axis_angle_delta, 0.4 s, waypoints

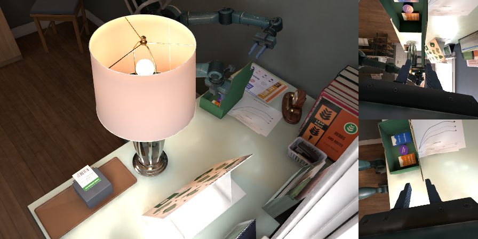R 618 -89 220, -1 36 -93, 100 4 0, 35. L 603 228 277, 1 -89 -46, 98 -8 18, 34. Base. Camera 1081 -971 1136, -41 52 -75, 75 66 5

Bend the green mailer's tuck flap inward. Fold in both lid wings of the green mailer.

right position: 1.0 1.2 -3.3; rotation: 0.46 -0.21 -0.86 0.4; gripper: 1.4
left position: 1.6 -5.2 -1.7; rotation: -0.31 0.82 0.48 13.4; gripper: 1.4
base: 0.0 0.0 0.0
